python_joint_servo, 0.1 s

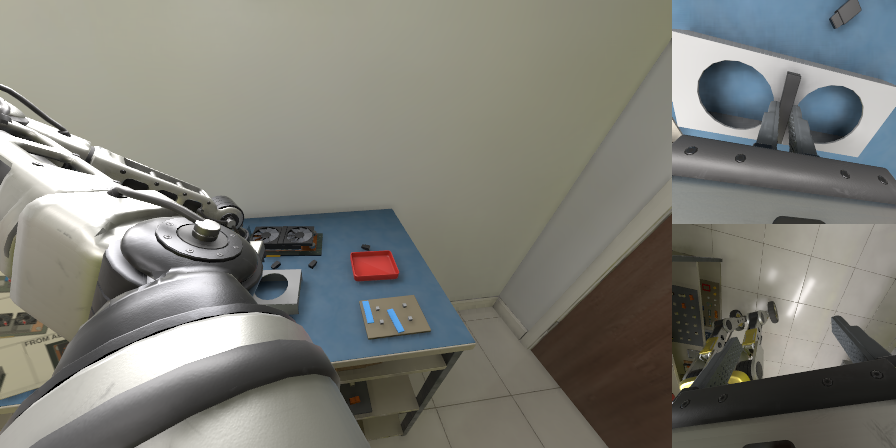R joints 52 87 -21 127 -72 115 -137, 280 -356 1143, 0 0 -100, 0 -100 0, 110. L joints 57 130 -103 124 -94 46 52, 102 509 907, 0 0 -100, 86 -51 0, 13. Torso joints 469. Base. Head 57 36. Camera 87 74 1358, 44 68 -58, 84 -54 0
right.servo_j([0.902, 1.520, -0.366, 2.223, -1.250, 2.010, -2.386])
right.gripper.move(0.110)
left.servo_j([0.999, 2.274, -1.802, 2.165, -1.634, 0.808, 0.906])
left.gripper.move(0.013)
torso.move(0.469)
base.move(0.000, 0.000, 0.000)
head.move(1.000, 0.620)

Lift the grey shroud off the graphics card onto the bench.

right.servo_j([0.903, 1.518, -0.366, 2.223, -1.250, 2.012, -2.384])
left.servo_j([1.000, 2.268, -1.802, 2.158, -1.622, 0.813, 0.897])
left.gripper.move(0.040)
head.move(0.997, 0.620)
